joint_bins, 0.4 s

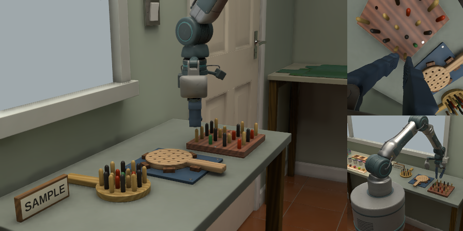R joints 21 54 87 0 39 -38, 612 -220 896, 0 0 -100, -31 95 0, 16. Torso joints 282. Base. Camera 235 839 1200, 37 -90 -25, -92 -38 -2

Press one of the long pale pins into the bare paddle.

126 129 127 127 129 130 46 128 128 128 128
